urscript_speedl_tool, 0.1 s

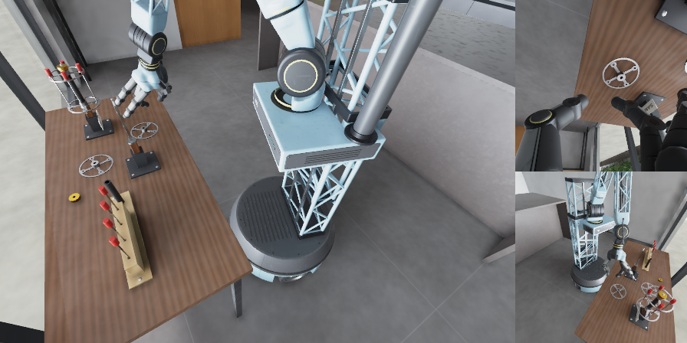R -401 539 841, -29 93 24, -69 -3 -73, 40, tips 0 -35 176, 30 124 157, 0 28 178, -30 124 157. Base. Camera 1422, 4 75 66, 100 -5 0

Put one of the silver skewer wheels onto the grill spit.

speedl(in_tool([-0.016, 0.005, 0.059, -0.31, 0.27, 0.89]), a=5)
rq_move(184)
set_thumb([0.000, 0.000, 0.000])
set_index([0.000, 0.000, 0.000])
set_middle([0.000, 0.000, 0.000])
set_ring([0.000, 0.000, 0.000])
set_base([0.000, 0.000, 0.00])
